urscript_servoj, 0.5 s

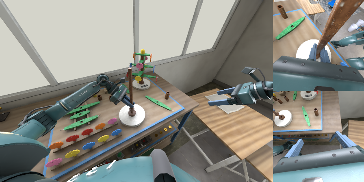R joints 40 62 -24 100 -90 76 -28, 517 -304 209, 42 51 -75, 78 -63 1, 110. L joints 43 43 -42 95 -79 77 -60, 460 119 122, -7 -77 -64, -100 8 1, 13. Torso joints 387. Base. Camera 113 18 525, 75 16 -64, 21 -98 0
servoj([0.7052, 1.0770, -0.4160, 1.7523, -1.5644, 1.3198, -0.4839]) # right
rq_move(0) # right
servoj([0.7440, 0.7462, -0.7243, 1.6621, -1.3703, 1.3497, -1.0514]) # left
rq_move(224) # left
set_torso([0.387])
set_base([0.000, 0.000, 0.0000])

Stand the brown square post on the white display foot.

servoj([0.7222, 0.7447, -0.7253, 1.6550, -1.3766, 1.3303, -1.0810]) # left
rq_move(255) # left
